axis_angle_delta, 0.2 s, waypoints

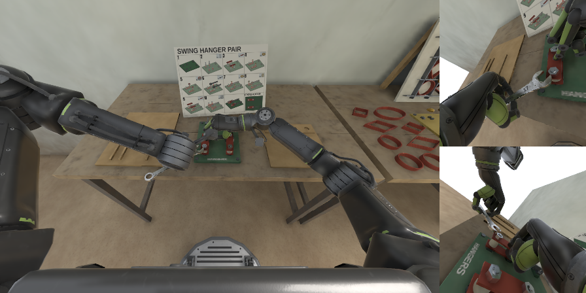R 491 44 43, 2 62 -79, 1 79 62, 0, tips 21 44 80, 17 51 125, 6 44 75, -10 40 66, -22 38 60. L 385 143 32, 5 2 -100, -79 -61 -5, 5, tips 18 -32 107, 18 -59 108, 7 -45 62, -10 -43 56, -22 -42 51. Base. Head 0 50. Camera 97 -1 463, 64 0 -76, 0 -100 0

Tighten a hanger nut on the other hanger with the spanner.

right position: 0.0 0.1 -1.0; rotation: -0.97 0.26 0.05 0.8; thumb: 0.0 0.0 0.0; index: -0.1 0.0 -0.1; middle: 0.0 0.0 0.0; ring: 0.0 0.0 0.0; little: 0.0 0.0 0.0
left position: 0.0 0.1 -0.1; rotation: 0.01 0.02 -1.00 3.0; gripper: 0.0; thumb: 0.0 -0.9 -0.5; index: 0.2 1.1 -0.6; middle: 0.0 0.1 0.0; ring: -0.1 0.0 0.1; little: 0.1 0.1 0.1
base: 0.0 0.0 0.0
